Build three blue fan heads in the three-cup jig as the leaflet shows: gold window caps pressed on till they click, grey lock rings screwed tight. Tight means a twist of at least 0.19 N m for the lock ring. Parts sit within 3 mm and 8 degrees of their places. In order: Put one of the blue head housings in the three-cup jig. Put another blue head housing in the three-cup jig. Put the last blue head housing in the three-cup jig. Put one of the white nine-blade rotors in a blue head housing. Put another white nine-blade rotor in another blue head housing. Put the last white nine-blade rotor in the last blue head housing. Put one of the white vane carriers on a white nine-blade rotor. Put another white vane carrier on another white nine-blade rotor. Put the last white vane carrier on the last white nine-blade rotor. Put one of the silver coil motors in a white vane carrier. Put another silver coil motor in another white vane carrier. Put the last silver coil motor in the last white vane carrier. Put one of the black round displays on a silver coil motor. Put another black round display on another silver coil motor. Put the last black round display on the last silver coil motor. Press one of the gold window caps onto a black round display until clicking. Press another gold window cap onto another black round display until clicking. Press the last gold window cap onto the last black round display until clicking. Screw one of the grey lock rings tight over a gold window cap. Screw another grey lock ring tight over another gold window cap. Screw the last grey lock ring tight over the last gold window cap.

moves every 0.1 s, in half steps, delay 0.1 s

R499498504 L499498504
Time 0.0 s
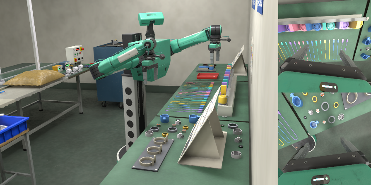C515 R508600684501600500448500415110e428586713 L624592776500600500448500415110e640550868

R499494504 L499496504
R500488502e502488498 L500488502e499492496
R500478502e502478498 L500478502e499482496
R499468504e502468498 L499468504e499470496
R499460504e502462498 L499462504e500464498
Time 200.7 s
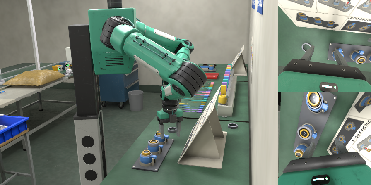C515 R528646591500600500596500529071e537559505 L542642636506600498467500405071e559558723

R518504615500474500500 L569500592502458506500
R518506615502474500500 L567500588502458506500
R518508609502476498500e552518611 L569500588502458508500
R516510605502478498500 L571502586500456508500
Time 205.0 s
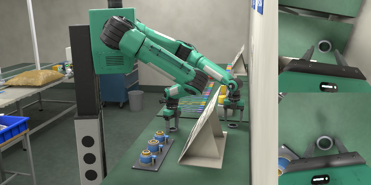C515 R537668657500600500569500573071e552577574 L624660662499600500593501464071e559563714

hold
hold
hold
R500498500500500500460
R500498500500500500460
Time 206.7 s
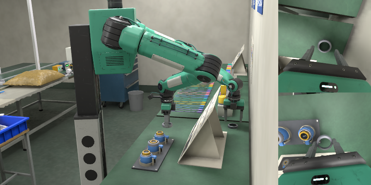C515 R527648630500600501516499599055e561558554 L624660662499600500593501464071e559563714

R463484410498446500500
R461490406498442500500e486482423
R458494400500440500500e462508392
R456498396500440500500e443522375
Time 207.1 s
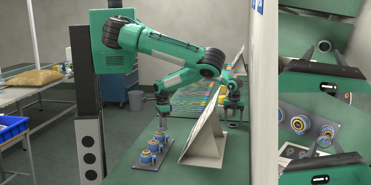C515 R519646611499600500475500597055e561551541 L624660662499600500593501464071e559563714

R456498394502438500500e431514374
R456498394500436500500e423504370
R456500396500438498500e411498373
R456500398502438498500e401486377
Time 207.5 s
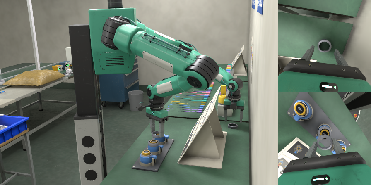C515 R510645588499600500435499576055e547554515 L624660662499600500593501464071e559563714

R456500398502438500500e391474384
R456502400500438500500e378470387
R459506406500442498500e376466403
R463508414500448498500e383462420
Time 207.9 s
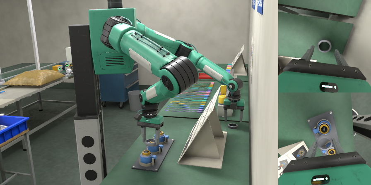C515 R502646567500600500409499541055e524550490 L624660662499600500593501464071e559563714

R470510430500456500500e403466443
R477512449500468500500e424478464
R486508473500480500500e455488480
R493504490e482496493
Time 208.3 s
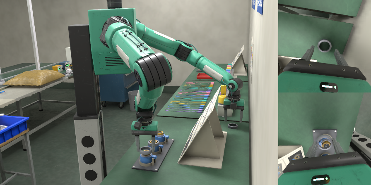C515 R496648553500600501401500514055e503544477 L624660662499600500593501464071e559563714

hold
R498498502
hold
hold
hold
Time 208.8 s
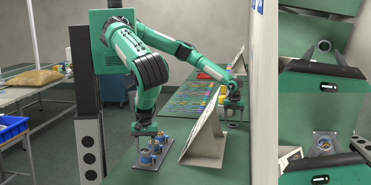C515 R496649553500600501401500512055e500543475 L624660662499600500593501464071e559563714

R498498504
hold
R498498504
hold
hold
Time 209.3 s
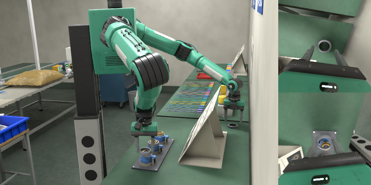C515 R496649553500600500401500512055e500543476 L624660662499600500593501464071e559563714

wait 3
R499500518 L498500502500480498500
R502500534 L496502504500460498500
R502500540 L496508506500450500500
R504500534 L498514506500454500500
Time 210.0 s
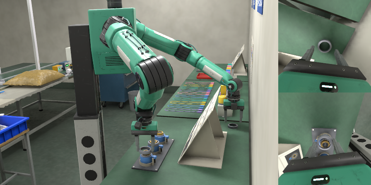C515 R496649557500600500401500512055e504546478 L624661662500600500598500482071e559563714

R501504524 L498520502500466500500
R499506514 L496524500500480500500
R498514506 L496522502500490500500
R498520504 L496516502
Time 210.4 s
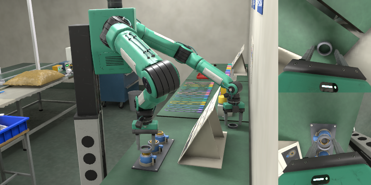C515 R497651561500600500401500512055e509551482 L624666662500600500600500504071e558567712

R498522504 L498508502
R498520502
R498512500
hold
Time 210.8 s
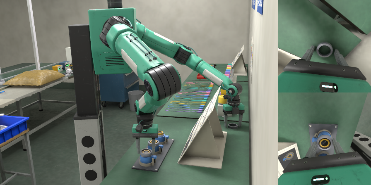C515 R497655561500600500401500512055e510554483 L624667662500600500600500505071e558567711

R496500502
hold
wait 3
L498498504
hold
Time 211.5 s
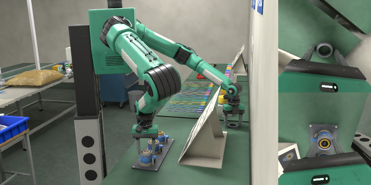C515 R497655561500600500401500512055e510554483 L624667662500600500600500504071e558567711

hold
hold
R496500502500528500500
R496500502500558502500
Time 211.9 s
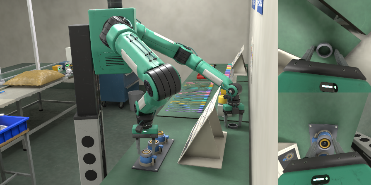C515 R497655561500600500401500512055e510554483 L624667663500600500600500504071e558567711

R496500502500588502500 L496498502
R496500504500608502500
R496500504498618502500
R498500504500620502500
